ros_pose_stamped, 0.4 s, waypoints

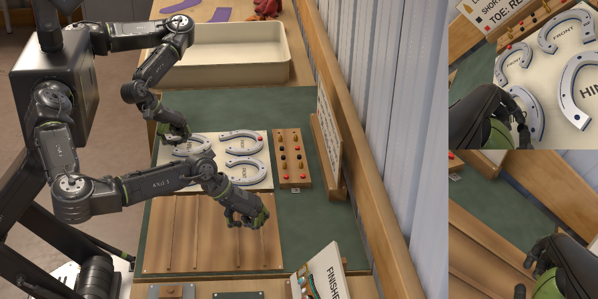R 528 -392 48, 1 -1 -100, 100 0 1, 13, tips 18 27 106, 18 67 108, 6 44 74, -10 40 66, -21 39 59. L 330 37 32, 0 1 -100, -97 -25 0, 3, tips 18 -33 106, 18 -58 108, 6 -45 63, -10 -43 56, -22 -42 51. Base. Camera 483 -1626 1076, 0 84 -54, 100 -2 -4
right_pose: {position: {x: 0.5280, y: -0.3924, z: 0.0476}, orientation: {x: 0.709, y: 0.705, z: 0.000, w: 0.006}}
right_gripper: {position: 0.0131}
right_thumb: {thumb_x: 0.0177, thumb_y: 0.0271, thumb_z: 0.1063}
right_index: {index_x: 0.0177, index_y: 0.0667, index_z: 0.1082}
right_middle: {middle_x: 0.0065, middle_y: 0.0437, middle_z: 0.0738}
right_ring: {ring_x: -0.0101, ring_y: 0.0401, ring_z: 0.0660}
right_little: {little_x: -0.0212, little_y: 0.0392, little_z: 0.0594}
left_pose: {position: {x: 0.3301, y: 0.0372, z: 0.0322}, orientation: {x: -0.790, y: 0.613, z: 0.003, w: 0.001}}
left_gripper: {position: 0.0028}
left_thumb: {thumb_x: 0.0181, thumb_y: -0.0334, thumb_z: 0.1063}
left_index: {index_x: 0.0183, index_y: -0.0576, index_z: 0.1084}
left_middle: {middle_x: 0.0063, middle_y: -0.0449, middle_z: 0.0628}
left_ring: {ring_x: -0.0098, ring_y: -0.0432, ring_z: 0.0558}
left_little: {little_x: -0.0220, little_y: -0.0417, little_z: 0.0507}
base: {forward: 0.0000, left: 0.0000, turn_left: 0.000}

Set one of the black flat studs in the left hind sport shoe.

right_pose: {position: {x: 0.5275, y: -0.3918, z: 0.0481}, orientation: {x: 0.711, y: 0.703, z: -0.002, w: 0.006}}
right_gripper: {position: 0.0125}
right_thumb: {thumb_x: 0.0176, thumb_y: 0.0272, thumb_z: 0.1062}
right_index: {index_x: 0.0178, index_y: 0.0661, index_z: 0.1082}
right_middle: {middle_x: 0.0065, middle_y: 0.0434, middle_z: 0.0736}
right_little: {little_x: -0.0209, little_y: 0.0389, little_z: 0.0595}
left_pose: {position: {x: 0.3301, y: 0.0372, z: 0.0242}, orientation: {x: -0.786, y: 0.618, z: 0.002, w: -0.002}}
left_gripper: {position: 0.0010}
left_thumb: {thumb_x: 0.0181, thumb_y: -0.0384, thumb_z: 0.1033}
left_index: {index_x: 0.0204, index_y: -0.0496, index_z: 0.1035}
left_middle: {middle_x: 0.0063, middle_y: -0.0449, middle_z: 0.0622}
left_ring: {ring_x: -0.0099, ring_y: -0.0429, ring_z: 0.0557}
left_little: {little_x: -0.0212, little_y: -0.0404, little_z: 0.0519}
base: {forward: -0.0001, left: -0.0006, turn_left: 0.000}
